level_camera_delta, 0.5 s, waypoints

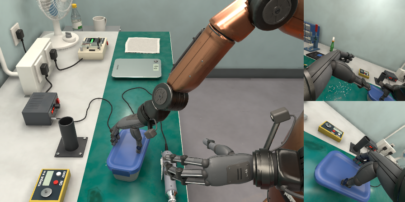R -73 601 592, -10 99 -12, -92 -4 40, 65, tips 13 1 104, 17 78 105, 3 79 105, -11 79 102. L 69 392 373, -60 33 73, 80 12 59, 81, tips 13 10 103, 18 -89 104, 3 -89 105, -11 -90 102. Camera 681, 0 60 80, 100 0 0

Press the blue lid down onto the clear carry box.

R510450500499499499516t500481494i500520494m500519496r500519496 L500500500
